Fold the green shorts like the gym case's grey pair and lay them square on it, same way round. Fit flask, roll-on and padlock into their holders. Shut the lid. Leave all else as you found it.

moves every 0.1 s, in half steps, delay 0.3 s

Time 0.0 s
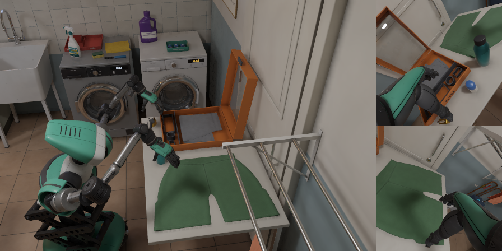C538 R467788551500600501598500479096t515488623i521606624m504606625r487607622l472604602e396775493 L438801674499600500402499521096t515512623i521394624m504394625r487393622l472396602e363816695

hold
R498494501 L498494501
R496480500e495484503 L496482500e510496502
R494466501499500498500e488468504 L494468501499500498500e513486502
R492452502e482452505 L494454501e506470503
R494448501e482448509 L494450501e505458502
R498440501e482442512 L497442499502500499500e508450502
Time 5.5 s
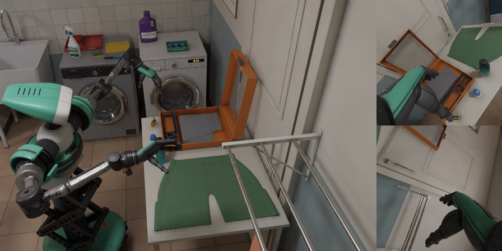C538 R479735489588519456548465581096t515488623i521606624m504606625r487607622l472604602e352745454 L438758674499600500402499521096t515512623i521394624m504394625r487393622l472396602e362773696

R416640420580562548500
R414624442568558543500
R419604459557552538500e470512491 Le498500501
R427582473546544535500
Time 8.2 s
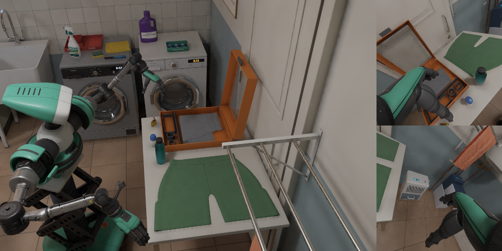C538 R439799456504600498591496459096t515488623i521606624m504606625r487607622l472604602e333758445 L443767670494598479401497515096t515512623i521394624m504394625r487393622l472396602e365779694

L543534436473500510500e540530474
L547528423474502511500e547528468
L547522409477504512500e554520465
L546516396479506511500e556514461
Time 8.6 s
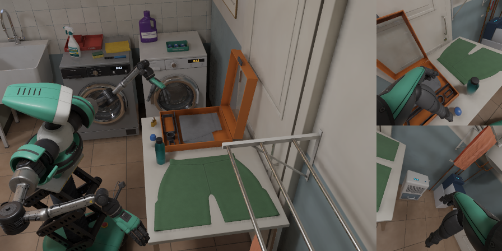C538 R440799456504600498591496459096t515488623i521606624m504606625r487607622l472604602e333758445 L451775660488591461401493514096t515512623i521394624m504394625r487393622l472396602e371786690

L545510385481508510500e559508457
L541504374485508510500e563502453
L537498365489510508500e564492450
L528494358494512506500e563484448
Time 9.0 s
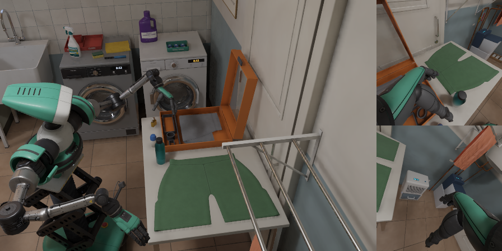C538 R440799456504600498591496459096t515488623i521606624m504606625r487607622l472604602e333758445 L461779639478583448403487520096t515512623i521394624m504394625r487393622l472396602e382790683

L522492354499514503500e559476446
L516492351504514500500e558468444
L509492352509514495500e555462441
L501494357511514492500e546458446
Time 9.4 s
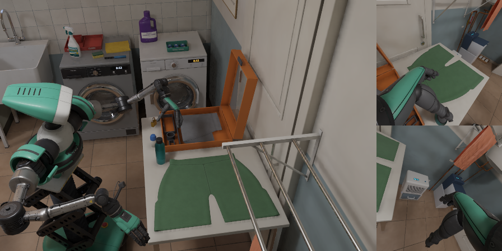C538 R440799456503600498591496459096t515488623i521606624m504606625r487607622l472604602e333758445 L468778611469578446406483529096t515512623i521394624m504394625r487393622l472396602e395788673

L494494365514512488500e541450446
L490496376518510486500e535446447
L490498388518510483500e531442447
L489500399520508482500e522442452
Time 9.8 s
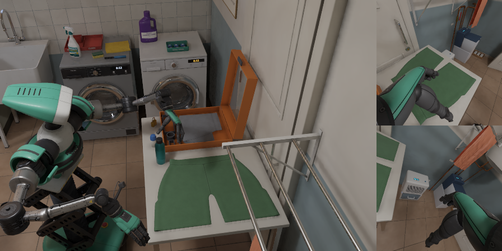C538 R440799456503600498591496459096t515488623i521606624m504606625r487607622l472604602e333758445 L469777581466583455409483538096t515512623i521394624m504394625r487393622l472396602e407780660

L490504414519506481500e518438454
L491502428519506481500e511440460
L494504442519504481500e507444462
L500502453519502481500e504446461
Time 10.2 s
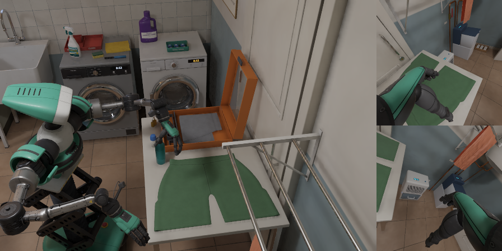C538 R440799456504600498591496459096t515488623i521606624m504606625r487607622l472604602e333758445 L467777559473592470410487541096t515512623i521394624m504394625r487393622l472396602e414768649

L503502464519500481500e499450469
L505500472516500480500e498456471
L507498478513500482500e495456478
L507500487512500484500e496464480
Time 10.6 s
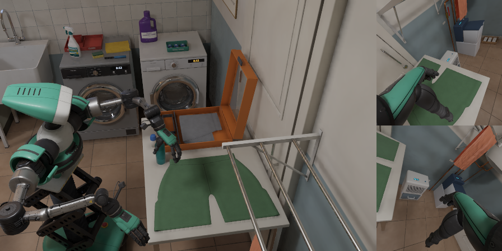C538 R439799456503600498591496459096t515488623i521606624m504606625r487607622l472604602e333758445 L467778548486598484410494543096t515512623i521394624m504394625r487393622l472396602e416756640

L507496492511498487500e496468484
L508498494509498491500e494476485
L507498496507498492500e494478489
L504500500
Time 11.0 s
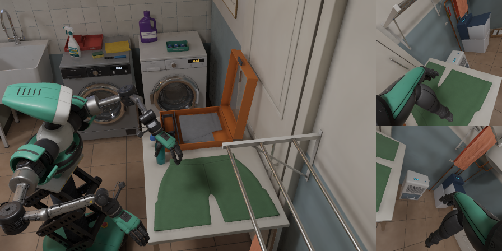C538 R439799456504600498591496459096t515488623i521606624m504606625r487607622l472604602e333758445 L469778544498600494409500542096t515512623i521394624m504394625r487393622l472396602e415747635

L500498500501500497500
hold
hold
L500498500
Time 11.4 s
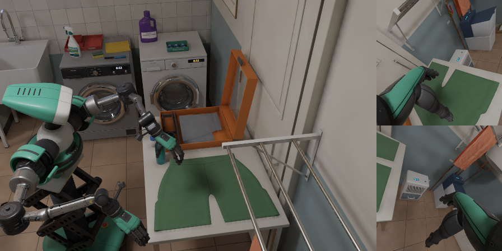C538 R440799456504600498591496459096t515488623i521606624m504606625r487607622l472604602e333758445 L471778544503600499409503541096t515512623i521394624m504394625r487393622l472396602e414743633

hold
R500508500501500502500e500502500 L500506500e508528498
R503524501e507550496 L502524499e522578495
R503542501e512594493 L503546501501500502500e531620490
R502558499e511608494 L504558500e533636485
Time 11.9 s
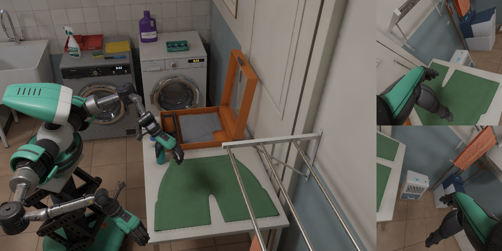C538 R439799456504600498591496459096t515488623i521606624m504606625r487607622l472604602e333758445 L471778544503600498409503541096t515512623i521394624m504394625r487393622l472396602e414743633

R504550498e509594495 L504550498e526628481
R499542498e510586497 L500542500e522616477
R496522500e508574498 L496522502501500497500e515596474
R496502502e507550501 L494502501e508566473
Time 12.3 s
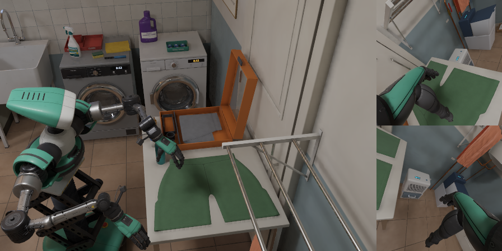C538 R440807456503600499591497459096t515488623i521606624m504606625r487607622l472604602e334772444 L471786544502600498409503541096t515512623i521394624m504394625r487393622l472396602e419764631

Re505522502 L496494502e502530483
R498494501 Le499508494
hold
hold
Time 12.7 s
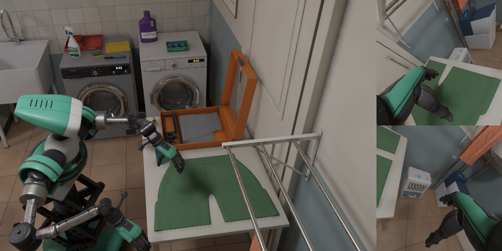C538 R440813456503600499591497459096t515488623i521606624m504606625r487607622l472604602e336788444 L471792544503600499409503541096t515512623i521394624m504394625r487393622l472396602e423784626

hold
B503499505
B508498513
B515496524
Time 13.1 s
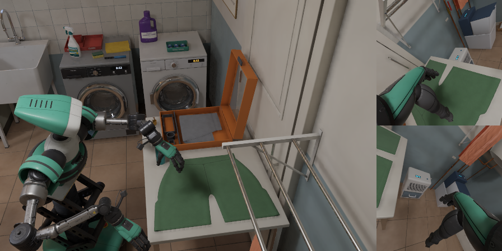C538 R439812456503600499591497459096t515488623i521606624m504606625r487607622l472604602e336788444 L471791544503600499409503541096t515512623i521394624m504394625r487393622l472396602e423785625

R504504500500500500500 B520495533
B525494542
R503502501 B530494549
R501498502 B534493555
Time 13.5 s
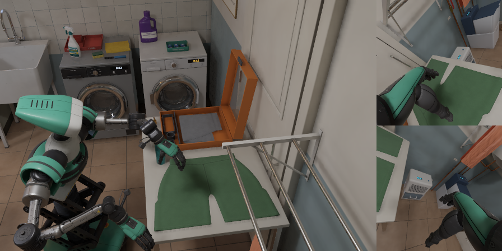C538 R445812459503600499592497462096t515488623i521606624m504606625r487607622l472604602e344788443 L474791548503600499408504538096t515512623i521394624m504394625r487393622l472396602e424785627

B536492559
B538492562
B539492564
B538492564
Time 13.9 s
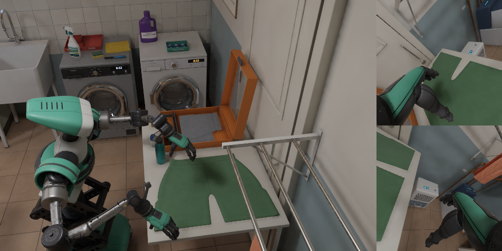C538 R472812472504600499597496475096t515488623i521606624m504606625r487607622l472604602e372788442 L488791564503600499403503525096t515512623i521394624m504394625r487393622l472396602e427785636

B537492562
B535493558
B532493553
B528494546
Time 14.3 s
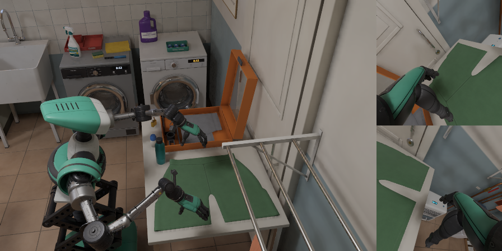C538 R503813495503600500600497493096t515488623i521606624m504606625r487607622l472604602e411788448 L502791588503600500400503507096t515512623i521394624m504394625r487393622l472396602e428785648

B523494538
B518496529
B512497520
B506499510
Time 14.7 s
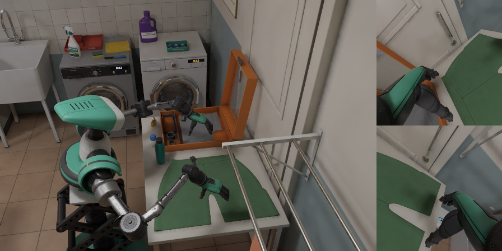C538 R526813519503600500600497509096t515488623i521606624m504606625r487607622l472604602e442788458 L511792611503600500400503491096t515512623i521394624m504394625r487393622l472396602e428785659

hold
hold
hold
hold
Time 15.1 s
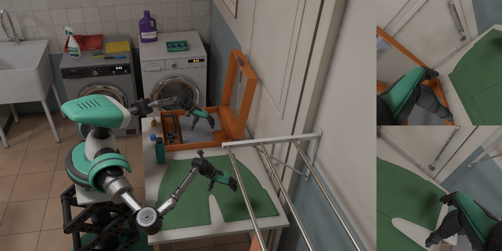C538 R534813530503600500599497515096t515488623i521606624m504606625r487607622l472604602e454788464 L513792621503600500401503485096t515512623i521394624m504394625r487393622l472396602e428785663

hold
hold
hold
hold
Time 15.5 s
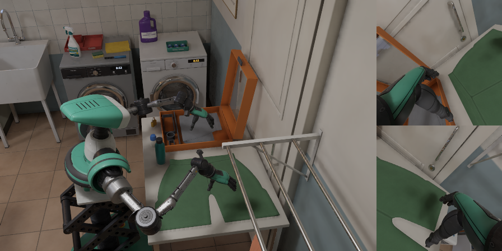C538 R534812530503600501599497515096t515488623i521606624m504606625r487607622l472604602e454788463 L513791620503600501401503485096t515512623i521394624m504394625r487393622l472396602e428785663

B503499500
B510498500
B519497500
B526496500
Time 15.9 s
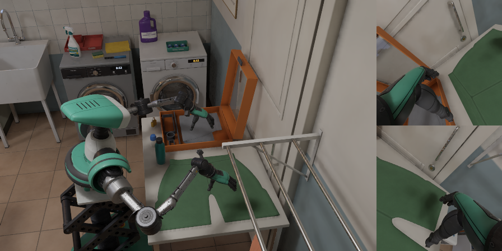C538 R534813530503600501599497515096t515488623i521606624m504606625r487607622l472604602e454788463 L513791620503600501401503485096t515512623i521394624m504394625r487393622l472396602e428785663

B530494499
B531494499
B528495500
B522496500
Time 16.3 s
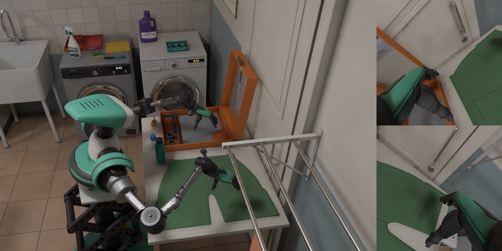C538 R540812531504600501599496515096t515488623i521606624m504606625r487607622l472604602e461788465 L519791622503600501401504485096t515512623i521394624m504394625r487393622l472396602e434785664

B513497500
hold
hold
hold
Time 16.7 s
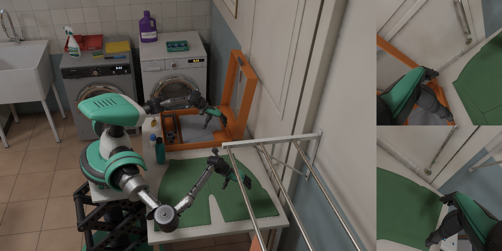C538 R553813533503600501599497515096t515488623i521606624m504606625r487607622l472604602e472788467 L532792624503600501401503485096t515512623i521394624m504394625r487393622l472396602e446785666

hold
hold
hold
hold
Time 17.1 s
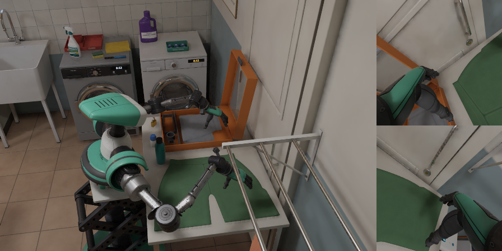C538 R553812533503600501599496515096t515488623i521606624m504606625r487607622l472604602e474788467 L532791623503600501401503485096t515512623i521394624m504394625r487393622l472396602e447785666

hold
R512506498t500504501i500497501m500496500r500496500l500497502 L504512500t500497501i500503501m500504500r500504500l500503502
R529518496t500509501i500491501m500490500r500491500l500493504 L515528499t500491501i500509501m500509500r500510500l500507504
R548530492t500511501i500489501m500488500r500488500l500491504 L524544498t500488501i500511501m500512500r500512500l500509504
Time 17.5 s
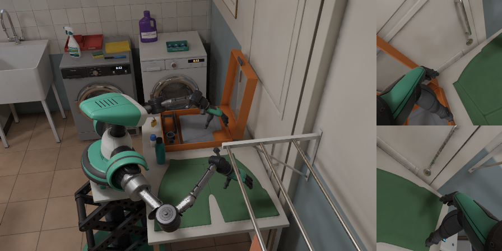C538 R554813533503600501599497515096t515488623i521606624m504606625r487607622l472604602e474788467 L533792624503600501401503485096t515512623i521394624m504394625r487393622l472396602e447785666

R559534491t500513500i500488500m500488500r500488500l501491504 L530552497t500488500i500512500m500512500r500512500l501509504
R563536491t500512500i500489500m500488500r500488500l501492503 L530556497t500489500i500511500m500512500r500512500l501508503
R563534491t500512500i500489500m500488500r500488500l500491502 L530558497t500488500i500511500m500512500r500512500l500509502
R563534491t500506500i500490500m500490500r500490500l500492501 L530558497t500497500i500499500m500501500r500505500l500506501
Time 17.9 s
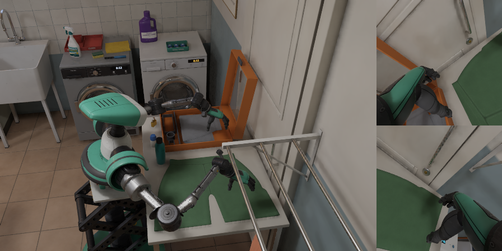C538 R559816532503600501599497515085t515497624i521596626m504597625r488598622l472597606e476790469 L535796623503600501401503485085t515503625i521404626m504403625r488403622l472403606e448787665

R563534491t500505500i500496500m500495500r500495500l500494500 L529558496t500486499i500505500m500502500r500504500l500505500
R563536491t500499500i500501500m500499500r500498500l500496500 L530558497t500499500i500502500m500503500l500502500
R565536490t500512499i500495499m500497499r500499500 L530558497t500497500i500504500m500505500r500504500l500503500
R565536490t500501500i500498500m500499500 L530556497t500500501m500502500
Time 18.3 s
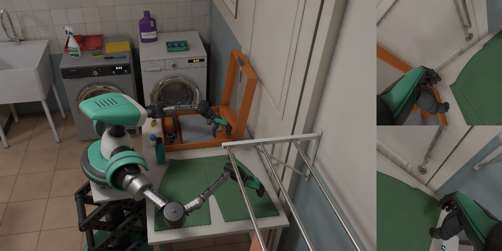C538 R572823530503600501599497515057t515511624i521582626m504582625r488582622l473586609e481794475 L542809623503600501401503485060t515491624i521415626m504416625r488416622l473414609e449792662

R562534489t500508500i500495500m500497500 L530554497499500498500t501481497i500509499m500503499l500502500
R553528492t500497500i500501500m500501500 L526546497t500499500i500502500m500502500e506508486
R538520495m500501500 L518534500t500505500i500501500
R521510498m500501500 L509516500i500498500
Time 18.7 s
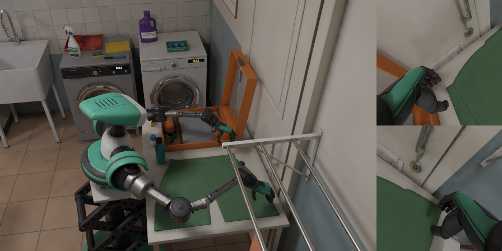C538 R586831528502600501599497515046t515517624i521578625m504579625r488580622l472582609e487797484 L548821622503600501401503485053t515486625i521418626m504418625r488420622l473417609e450796658

L502506499
R500498500499500498500
hold
hold
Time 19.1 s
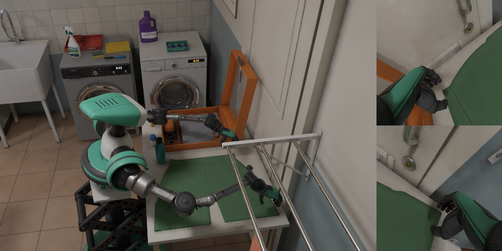C538 R594836527503600501599497515049t515515624i521579625m504579625r488580622l472582609e490797492 L552829622503600500401503485049t515485624i521421625m504420625r488420622l473418609e451798656

hold
R502504499 L501508502
R504510498 L501520502
R504520500 L503534501
R507524501 L505542502499500503500
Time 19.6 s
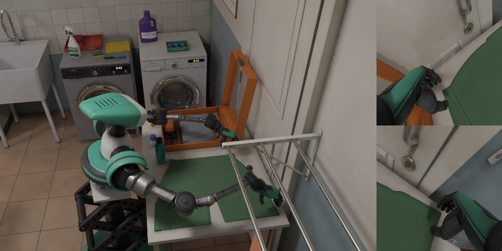C538 R594836527503600500599497515050t515514624i521579625m504579625r488580622l472582609e490797492 L552829622503600500401504485050t515486624i521421625m504420625r488420622l473418609e451798656

R507528501499500503500 L505544502
R507528501 L505544502
R507526501 L505546502
R509526500 L505544502500498500500
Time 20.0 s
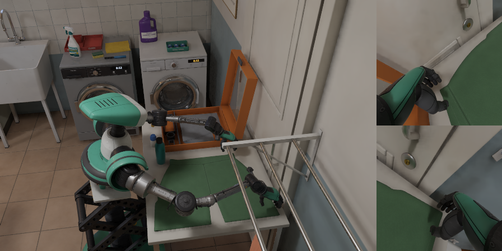C538 R596840527503600500599497515050t515514624i521579625m504579625r488580622l472582609e491798493 L553835622503600500401503485050t515486624i521421625m504420625r488420622l473418609e451800655

R507522501 L505536502501498502500
R504516500 L503526501
R502508499500500500500 L501514502
hold
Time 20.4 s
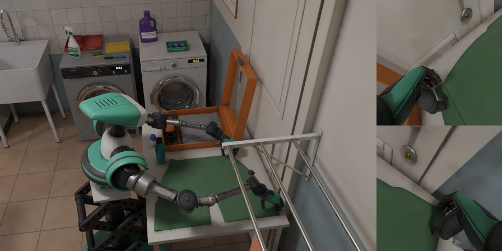C538 R597846527502600500599498515050t515514624i521579625m504579625r488580622l472582609e492800497 L554844623502600500401502485050t515486624i521421625m504420625r488420622l473418609e451804653

hold
L499498498
hold
hold
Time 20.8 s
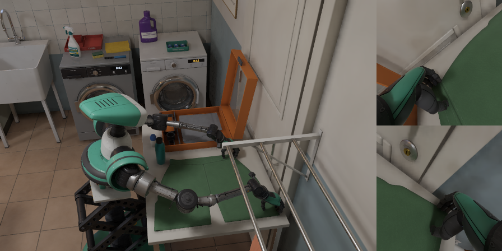C538 R598848527502600500599498515050t515514624i521579625m504579625r488580622l472582609e492800498 L555848623501600501401501485050t515486624i521421625m504420625r488420622l473418609e451805652

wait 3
R500500500
R500502500 L500502500
R498504501 L500504500
R498506501 L500506500
R500506500 L500506500
R500506500 L499508498
R500506500 L497508499
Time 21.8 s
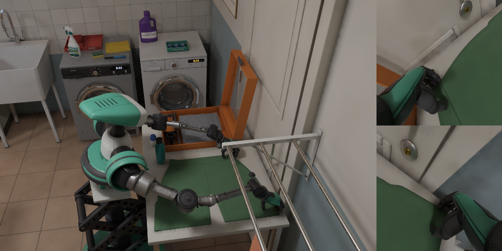C538 R598849527502600500599498515050t515514624i521579625m504579625r488580622l472582609e492801498 L555849623501600500401501485050t515486624i521421625m504420625r488420622l473418609e451805651

R500506500 L498508501
R500508500 L501508502
hold
L500508500
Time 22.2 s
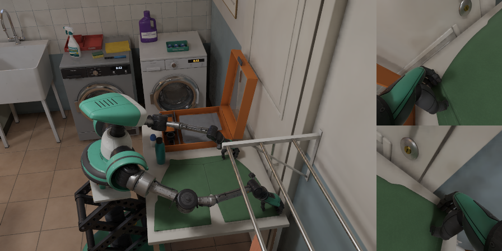C538 R598850527502600500599498515050t515514624i521579625m504579625r488580622l472582609e492801499 L555850623501600500401502485050t515486624i521421625m504420625r488420622l473418609e451806651

Rt500500501 Lt499500500
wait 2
Lm500501500
L501508502t500501500
hold
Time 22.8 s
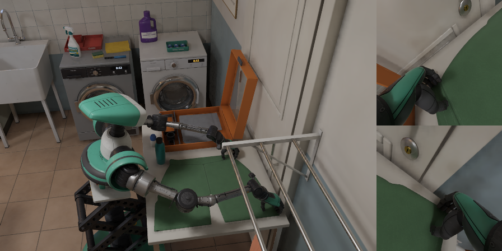C538 R598850527502600500599498515049t515515625i521579625m504579625r488580622l472582609e492801499 L555850622501600500401501485050t515485624i521421625m504420625r488420622l473418609e451806651

hold
R502508499500500500500t500499500 L501508502498500501500
R502508499499500503500 L501508502499500503500t500501501
R502510499498500505500 L501508502500500504500
L501508502500500504500
R500508500499500503500
hold
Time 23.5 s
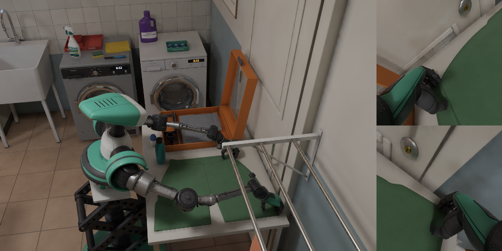C538 R598850527500600500599500515050t515515625i521579625m504579625r488580622l472582609e493801500 L555850622500600500401500485050t515485624i521421625m504421625r488420622l473418609e451806651

hold
Rm500500501 Lt500502500
Lm499499500
hold
Ri500500501
Rt500499500 Lt500502499
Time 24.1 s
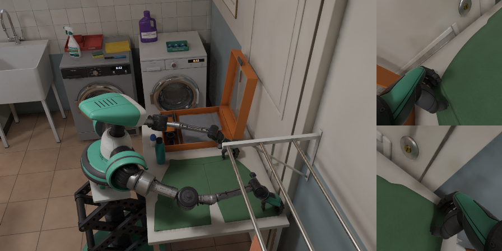C538 R598850527499600500599501515050t515514625i521579625m504579625r488580622l472582609e493800501 L555850623499600500401499485050t515486625i521421625m504421625r488420622l473418609e451805650

Rt500499499
Rt500505500i500495500m500495500r500495500l500495500 Lt500496500i500505500m500504501r500505500l500505500
Ri500494500 L500510500
Ri500494499m500495500r500495500l500495500 L500510500499500503500t500495500i500505500m501505500r500505500l500505500
Rt500505500i500493500m500495500r500495500l500495500 Lt500495500i500505500m500505500r500505500l500505500
Ri500494500m500495500r500495500l500495500 Li500505500m500505500r500505500l500505500
Rt500505500i500494500m500495500r500495500l500495500 Lt500495500i500505500m500504500r500505500l500505500
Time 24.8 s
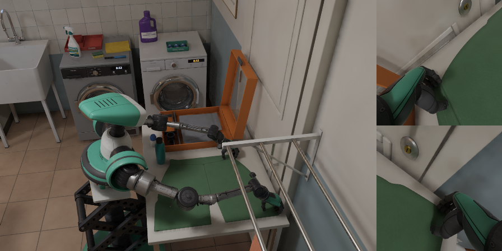C538 R598850527499600500599501515043t515517625i521575626m504575625r488576622l472577609e493800501 L555850623499600500401499485045t515484624i521425625m504424625r488425622l472423609e451805650

Rt500506499i500493499m500495500r500495500l500495500 Lt500495500i500505500m500504500r500505500l500505500
Ri500494499m500495500r500495500l500495500 L501508502t500494500i500505500m500504501r500505500l500505500
Rt500506500i500495500m500495500r500495500l500495500 Lt500494500i500505500m500504501r500505500l500505500
R502508499i500496500m500496500r500495500l500495500 L501510502t500494500i500505500m500505500r500505500l500505500
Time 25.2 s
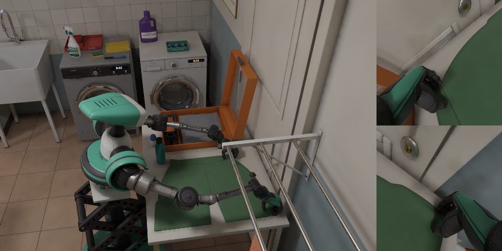C538 R598850527499600500599501515034t515519625i521568626m504569625r488569622l472571609e493800501 L555850622499600499401498485037t515482625i521430625m504430625r488431622l472429609e452805650

Rt499505500i500496500m500496500r500495500l500495500 Lt500493500i500506500m500505500r500505500l500505500
Rt499507499i500495500m500496500r500495500l500495500 Lt500493500i500506500m500505500r500505500l500505500
Rt499508499i500495500m500496500r500495500l500495500 Lt500492499i500506499m500505500r500505500l500505500
Ri500495500m500496501r500495500l500495500 Lt500491499i500507499m500505500r500506500l500505500
